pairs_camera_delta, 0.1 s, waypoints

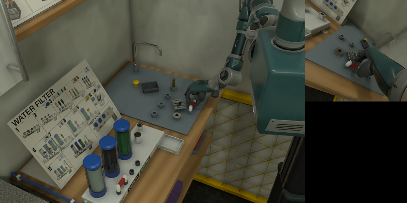R 177 9 1416, -14 71 69, -88 -41 25, 7, tips 15 37 124, 23 59 125, 6 59 125, -10 41 57, -21 40 52. Base. Camera 962, -2 -77 -64

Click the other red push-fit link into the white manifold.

position x=-24 y=-20 z=-34 rotation rx=-0.2 ry=-0.2 rz=-0.3 grip=-7 thumb thumb_x=+2 thumb_y=+20 thumb_z=-8 index index_x=-2 index_y=-10 index_z=-4 middle middle_x=+0 middle_y=-10 middle_z=-5 ring ring_x=+0 ring_y=+0 ring_z=-1 little little_x=+1 little_y=+0 little_z=+0 | base forward=+0 left=+0 turn_left=+0.0
